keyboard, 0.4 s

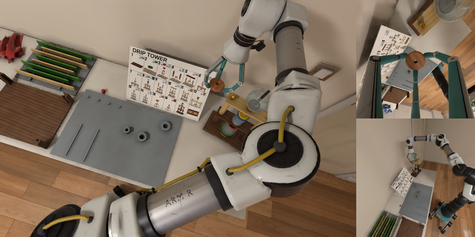R 207 598 383, -7 99 -9, -21 -10 -97, 52, tips 0 -32 199, 28 16 199, -29 16 199. Base. Camera 1001, 10 92 37, 99 -10 0

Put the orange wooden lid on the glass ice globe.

> d79 r45 s21 i2 e1 l1 x15
